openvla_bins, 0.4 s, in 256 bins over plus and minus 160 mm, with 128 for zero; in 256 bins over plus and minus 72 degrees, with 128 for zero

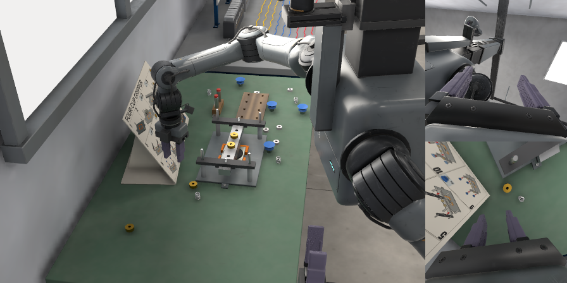R -125 45 1805, 4 83 56, 87 24 -42, 41. L 184 183 985, 4 -96 -28, -15 27 -95, 94. Base. Camera 1191, -4 -83 -56

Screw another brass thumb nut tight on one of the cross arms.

75 175 73 126 96 106 110 128 128 128 128 128 128 255 128 128 128
